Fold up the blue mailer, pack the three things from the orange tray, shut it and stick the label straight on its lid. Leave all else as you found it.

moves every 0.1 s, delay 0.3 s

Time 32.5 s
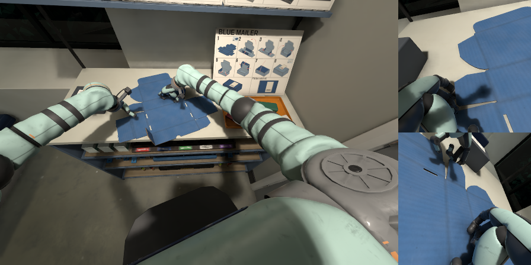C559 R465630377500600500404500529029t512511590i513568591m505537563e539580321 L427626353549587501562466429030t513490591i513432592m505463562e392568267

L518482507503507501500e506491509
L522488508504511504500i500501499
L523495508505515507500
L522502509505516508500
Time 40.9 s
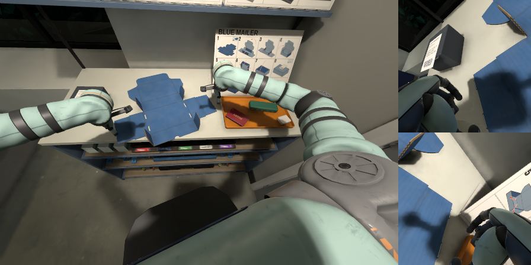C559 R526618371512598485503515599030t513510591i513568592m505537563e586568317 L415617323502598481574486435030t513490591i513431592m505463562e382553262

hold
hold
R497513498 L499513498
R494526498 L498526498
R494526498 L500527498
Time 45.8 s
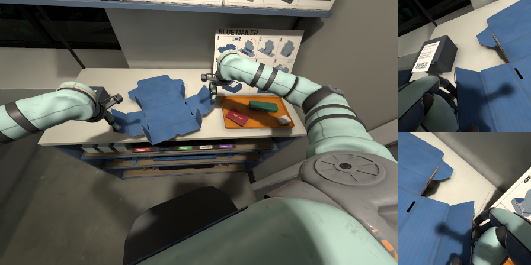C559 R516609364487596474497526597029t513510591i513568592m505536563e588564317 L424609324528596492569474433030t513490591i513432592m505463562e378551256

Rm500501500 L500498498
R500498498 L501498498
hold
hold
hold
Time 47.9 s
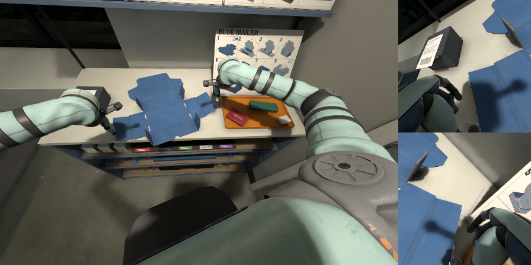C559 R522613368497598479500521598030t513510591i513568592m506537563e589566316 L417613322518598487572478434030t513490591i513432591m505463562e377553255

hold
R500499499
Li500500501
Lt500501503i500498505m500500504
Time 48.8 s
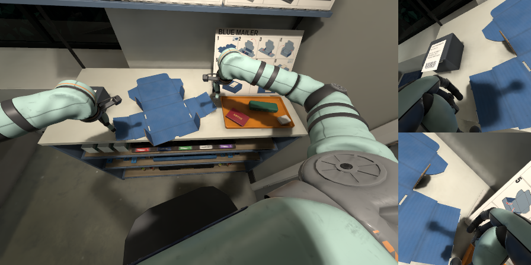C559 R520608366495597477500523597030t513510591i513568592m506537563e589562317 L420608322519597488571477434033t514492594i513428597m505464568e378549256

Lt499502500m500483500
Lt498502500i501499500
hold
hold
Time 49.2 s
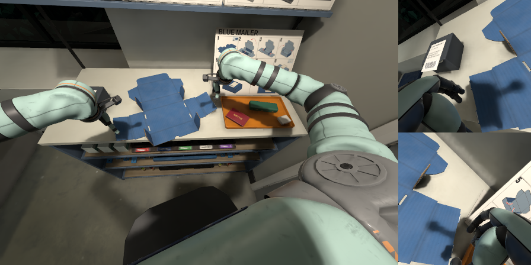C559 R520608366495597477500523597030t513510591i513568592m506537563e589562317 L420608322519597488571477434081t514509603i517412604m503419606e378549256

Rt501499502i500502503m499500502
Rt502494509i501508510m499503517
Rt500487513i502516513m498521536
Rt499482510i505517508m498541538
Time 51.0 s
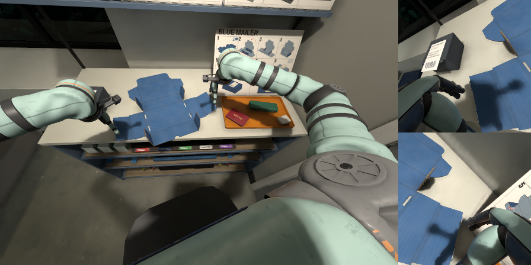C559 R518608366496598479490521597081t513491604i518588605m503588605e589563317 L419608322520597488572477435081t512509604i518412605m503412605e377549256

R475491494504471503500t499500500i500499500m500499500 L498497502499497499500t500495499i500504500m500505500
R475490491504472503500t500499499m500498500e487510504 L498497503498497499500t500498498i500502500m500504500
R473489489504472503500t500496499 L497498503498496499500t500499500i500506500m500505500
R470490488504471503500 L497498503498496499500t500501500i500501500m500501500
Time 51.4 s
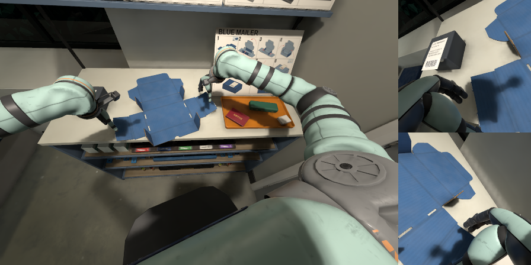C559 R509606366501599484451515586074t513498605i518583606m503585605e586566318 L418607324522597487574474438059t513496606i518426605m503424605e378548257

R467491486504471503500 L497497503498496499500t500495500i500503500m500502500
R463493483504472503500 L497497503499496499500t500499500i500498500m500499500
R460497482504472503500 L497497503498496499500
R456502483504473503500 L497497503498496499500m500499500
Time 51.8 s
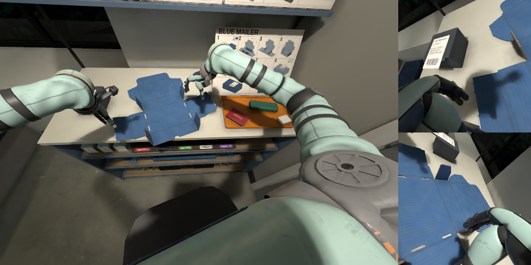C560 R496602362503600491418508557076t513495604i518584605m504584605e580568320 L417607325525596484577471443054t513495605i518429605m503428605e379547259

R455507484504476503500 L497498503498496498500
R462508487503482502500 L498498503499497499500
R472507491502488501500 L499498502499498500500
R486504495501494501500
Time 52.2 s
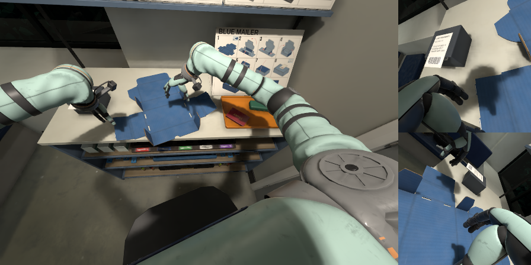C560 R477602355501600498402502519077t513495604i518584605m504584605e567572323 L416606327528595483580468449053t513493605i518428605m503427605e381547260

hold
hold
hold
L500498499
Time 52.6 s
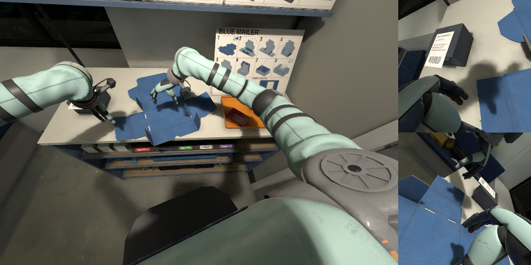C560 R467605352500600500400500503077t513495604i518584605m504584605e556574324 L416606328529594482581466452053t513493605i518428605m503427605e382546261

hold
hold
R501499500
hold
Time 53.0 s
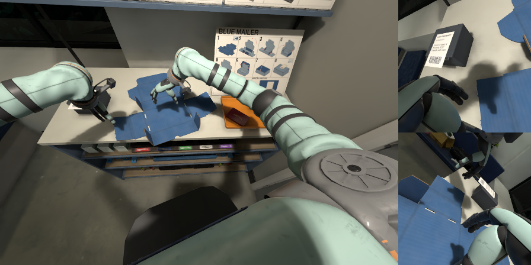C560 R467605352500600500400500503077t513495604i518584605m504584605e556575324 L416606328529594483581466452053t513493605i518428605m503427605e382546261

hold
hold
Re495507497
Re491515493
Re488519491
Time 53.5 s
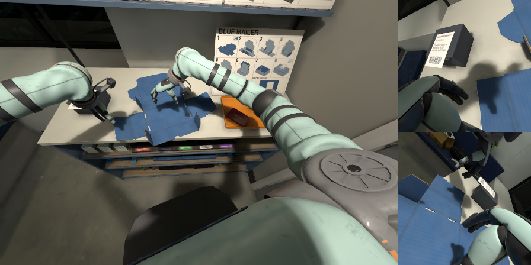C560 R467606353500600500400500503077t513495604i518584605m504584605e556575324 L416606328529594483581466452053t513493605i518428605m503427605e382546261

Re488516492
hold
hold
hold
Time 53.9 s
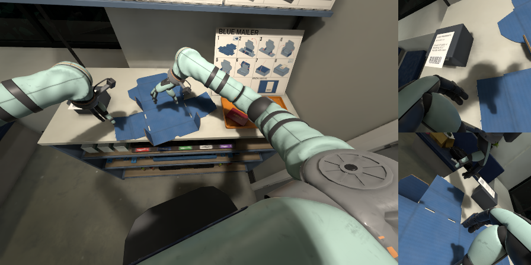C560 R467606353500600500400500503077t513495604i518584605m504584605e553580321 L416606328529594483581466452053t513493605i518428605m503427605e382546261

R502510500 L499504498500499496500
R503523500 L496509498501498492500
R502532500 L494513498502498490500
R503536501 L493515497502498488500
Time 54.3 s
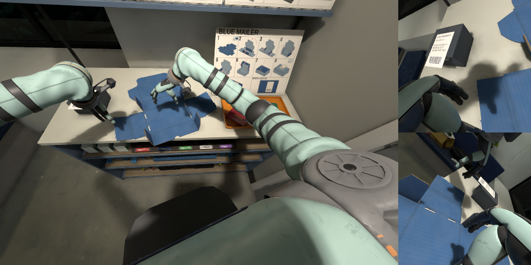C559 R467606353500600500400500503077t513495604i518584605m504584605e552582320 L416606328529594483581466452053t513493605i518428605m503427605e382546261

R503530500 L494516497502499487500
R502522499 L497517498503500487500
R502516499 L498518498504500486500
R502511500 L499517499504500486500
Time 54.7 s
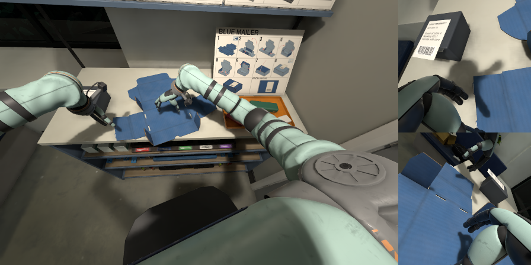C560 R469621353500600500400500503077t513495604i518584605m504584605e552588316 L414613327545588485575454454053t513493605i518428605m503427605e379552257

R502506500 L506510503503499489500
L515503507501499494500
L520500509500499498500
L520500510499499500500
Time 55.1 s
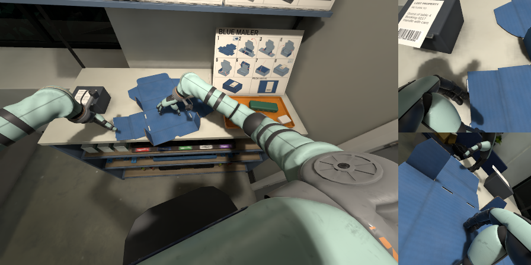C559 R469627354499600500400499503077t513495604i518584605m504584605e552591315 L413620328562578489565442451053t513493605i518428605m503427605e376560251

L520499510497499503500
L520498508496499506500
Rt500501500 L514493506497499506500i501500500
Rm499499502 L509487504498500505500
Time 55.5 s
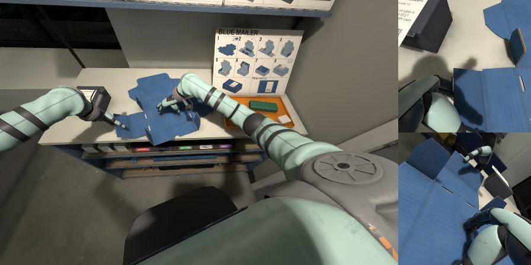C559 R469627354499600501400499503077t513495604i518584605m504584604e552591315 L421621332564576489564439453054t513493605i517427605m503427605e379562256

L508484503497500506500
L508482503497500508500
L510478504497500510500
L512476504496500511500
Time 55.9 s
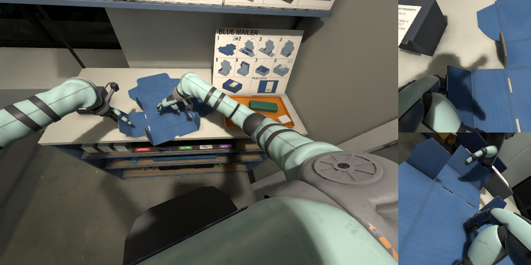C559 R469627354499600501400499503077t513495604i518584605m504584605e552591315 L426618334558580487569443456054t513494605i518427605m503427605e384559262

L514474505497500510500
L517473507498501509500i500502500
L521476509499501507500
L525479510500501505500
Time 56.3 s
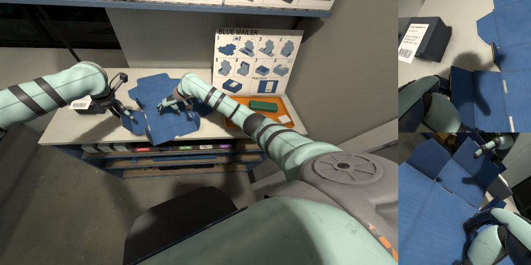C559 R469627354498600501400498503077t513495604i518584605m504584605e552592315 L430609336546587483577451459054t513494605i518426605m503427605e388551269

L527481510501504505500
L527482510502508506500i500502500
R501502500t500501501 L521479505505515507500i500502500
R501499500 L514476501507522508500i500502500
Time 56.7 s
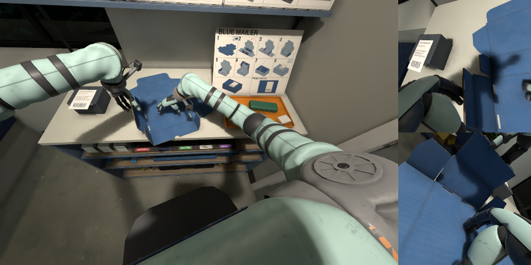C559 R469627354498600501400498503077t513495604i518584605m504584605e552592315 L440599339537591481581459458054t513494605i518427605m503427605e397543277

R501494499m498498501 L509481498506523507500
R501491499 L506489498504520505500
R500492499t500502501i500498501m500501500 L503495498503512503500i500499500
R500495498t500506501i500495501m501500499
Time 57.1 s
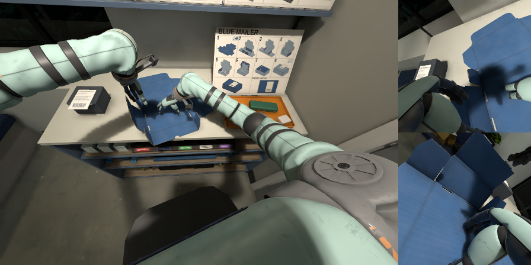C559 R469626354499600500400499503076t513496605i518584605m503584606e552591314 L447591341521596481571472436053t513494605i518428605m503427605e403538280

Rt500509501i500493501m501499499
R500498499500499500500t500510502i500493501m501498500
hold
Rt500491498i500506499m500502500
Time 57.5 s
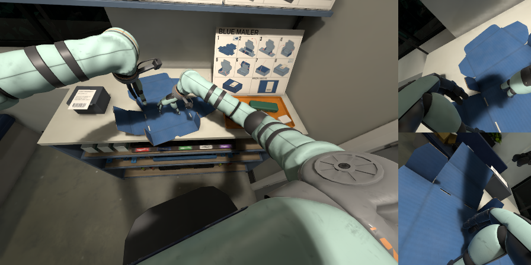C560 R469624353500600500400500503071t513499606i518580606m503583606e553590315 L449589341515597482562477425054t513494605i518428605m503427605e402538279

hold
hold
Ri500503499
R500498498
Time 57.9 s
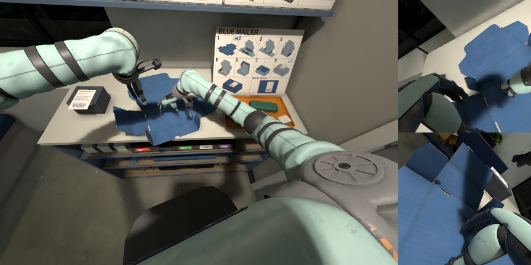C560 R469624354500600500400500503066t513502606i518579606m503583606e552590315 L448589341515597482562477425054t513494605i518428605m503427605e402538279

hold
hold
hold
R502494500t500505500i500493500m500495500 L501500500502511500500t500507499i500493500m500493500
R504489501t500510500i500488500m500489500 L502501501504522500500t500511499i500489500m500489500
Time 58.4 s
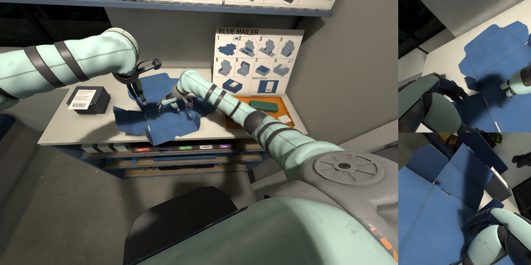C560 R469624353500600500400500503076t513495605i518584605m503584606e552590315 L448589341515597482562477425054t513494605i518428605m503427605e402538279

R505487501t500511500i500487500m500489500e501498502 L502502502505527500500i500490500
R506486501t500510499i500488500m500488499 L502503502505530500500
R506485502t500510499i500487500m500488499 L502504502506531500500t500503500
R507485502t500510500i500488500m500488500 L502503502506532499500
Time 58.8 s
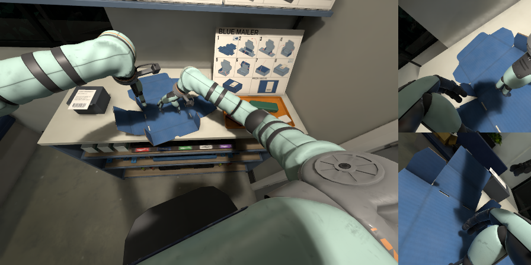C560 R470621354500600500400500503062t513502605i518575605m503577606e553589316 L449590341511598483544480413069t513501604i518419606m503420606e400540277

R507486502t500511500i500495500m500489500 L502503501506532499500
R506485502t500510500i500495500m500496500 L502504501506532500500
R506485502t500503500m500496500 L502504502506532500500
R507485501501500500500t500503500 L502503502506531500500
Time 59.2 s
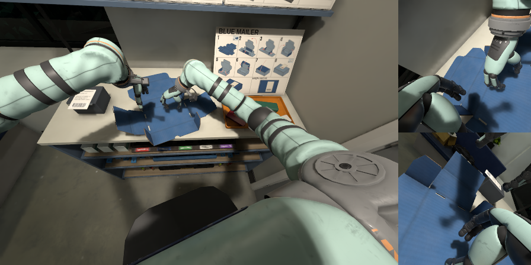C560 R473615355500600500400500503035t513514604i518560605m503563605e555587317 L450592343504599487498487401076t512505604i518416605m503417605e395549274

R510484498505499501500i500498500 L503504502506530500500
R515484493510496501500t500509498i500494499m500497499 L504505503506528500500
R521487485518493502500t500501500i500499500m500499500 L506505503504518500500
R526491479525490504500i500501500 L508505502501508500500
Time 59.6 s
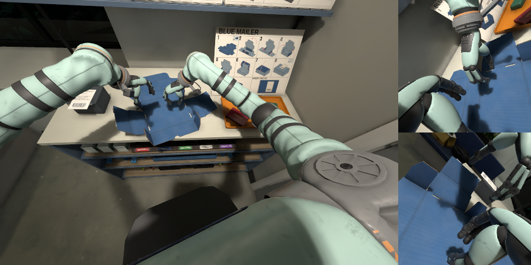C560 R476609356499600502400499502025t513520605i518557605m503557605e558584318 L451594344500600496452496412077t512505604i518416605m503417605e392556270

R529493476529489505500t500497501e539521471 L509504502
R529494475530489505500e538522465 L509504502
R528494476530489504500i500501500e538520461 L508504503
R527495477530489504500e537517457 L508504503
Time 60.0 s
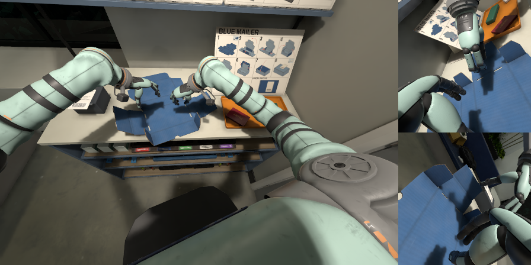C560 R485604350493594532401496490021t513523604i518555605m503556605e571587314 L453597346499600500433499425077t512505604i518416605m503417605e394561271

R527498477530489504500e538515450 L511506504
R525501479527490504500e535510449 L515508505
R516508486518494503500e522507462 L520511507
R507513494508497501500e508506478 L523513509
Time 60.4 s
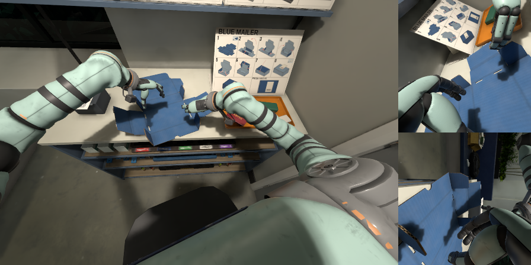C559 R497602341479570568404498472022t513522605i518556605m503556605e588596296 L457600348499600500434499425077t512505604i518416605m503417605e397562273

R501510499 L514508507
L504502502
L500499498
R500498498
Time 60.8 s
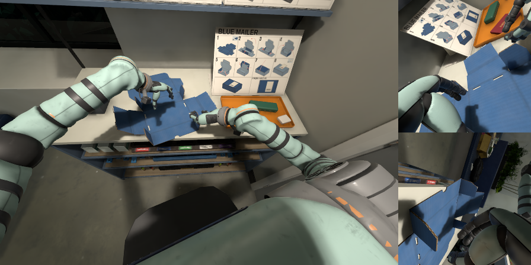C559 R502605337471553580407503464023t513522605i518557605m503556605e598599280 L466605352499600499433499425077t512505604i518416605m503417605e405564277

R500499498 L500500498
R500505499 L501511499
R499511499 L501523500
R499516499 L502531500
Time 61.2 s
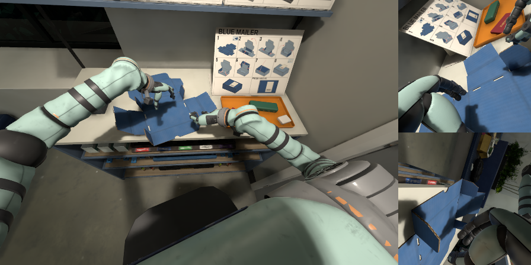C559 R503606337471553580407503464023t513522605i518557605m503556605e598600279 L466605352499600500434499425077t512505604i518416605m503417605e406565278

R499518499 L502535500
R499516498 L502530500
R499513498 L502522499
R500511499 L501516499
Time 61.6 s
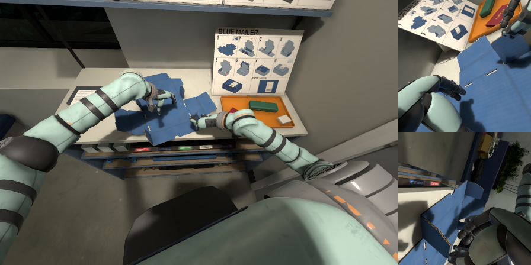C559 R502612337471553580407503464023t513522605i518557605m503556605e598601277 L467617353499600499434499425077t512505604i518416605m503417605e408570277

R500509499 L501511499
R499505499 L500506499
R499501499
hold
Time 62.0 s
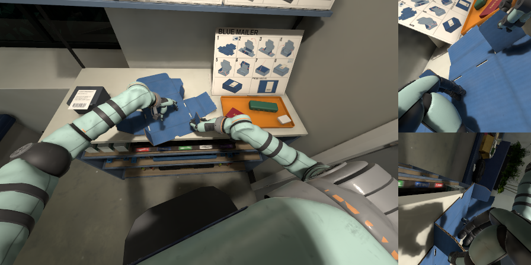C559 R502618337471553580407502464023t513522605i518557605m503556605e597603274 L468626353500600500433500425076t512505604i518416605m503417605e412576276

Lm501499501
hold
hold
Lm501498502
R500498501 Lt500499501
Lm501497502
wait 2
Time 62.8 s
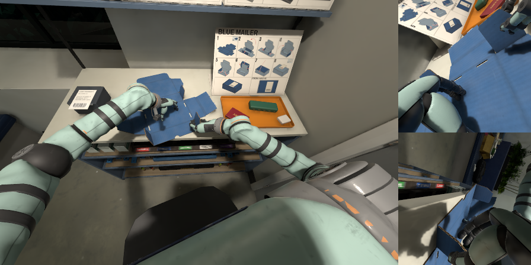C559 R502619337471553580407503464023t513522605i518557605m503556605e597603274 L468627354500600501434501425076t513506604i518416605m503417604e412576276

hold
Rt500506500i500496500m500495500 L500505499498500501500m500496501
Lt500499499
Rt500506500i500496500m500495500
Rt500505500i500495500m500495500
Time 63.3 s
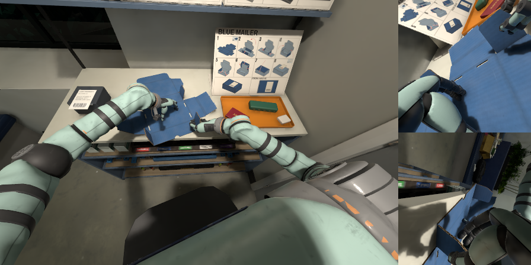C559 R502619338471553580407503464022t513522605i518556605m503556605e597603275 L468627354500600502434502425076t513505605i518416605m504417605e412576276

Rt500505500m500495500 Lm500495501
Rt500505500i500495500m500495500
Rt500506500i500495500m500495500 Lt500501501m500494501
Rt500506500i500495500m500495500
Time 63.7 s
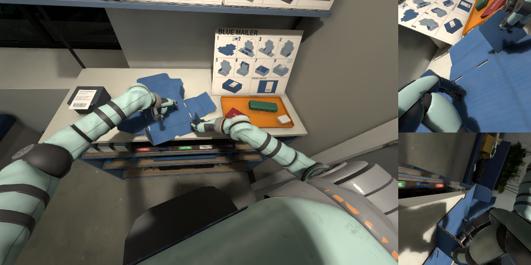C559 R502619338471553580407503464009t513529605i518551605m503550605e597603275 L468627354501600502434502425075t513504604i518416605m503418605e412577276

R497496504494500497500t500503500i500495500m500496500
R491489511483500492500t500505498i500498499m500498499e488489542 Lm501493500
R487486520474500488500t501513495i499494497m500497498e480476564 L499505499
R485487527469500486500t501520491i499491495m501495496e474464573 Lt500501499
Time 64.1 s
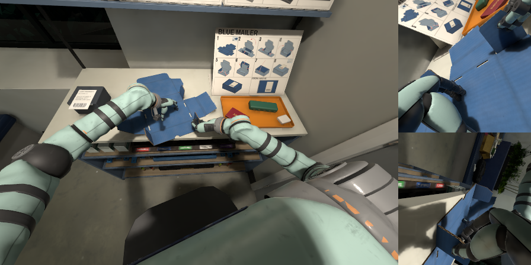C559 R502619338471554579407503464000t513533606i518546606m503545606e597603275 L468627354501600502434502425076t513505605i518416605m503418606e412577276

R485490530466500485500t501521491i499491496m501493496e466460569 Lt500499500i500502500m501501500
R485496530466500485500e457463558 Lt501495501i500505501m501505501
R486502527470500486500m500491496e456471543 Lt501490502i500507501m501507501
R489506521476500489500 Lt501492502i500505501
